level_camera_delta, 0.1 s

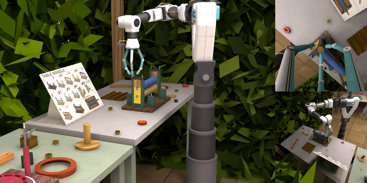R -31 414 2156, 1 100 0, 10 0 100, 42, tips 0 -34 201, 21 12 200, -21 12 199. Base. Camera 634, 0 24 97, 100 1 0

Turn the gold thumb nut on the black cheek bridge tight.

R502500501500500501495t500508499i500500500m500500500 B501500500
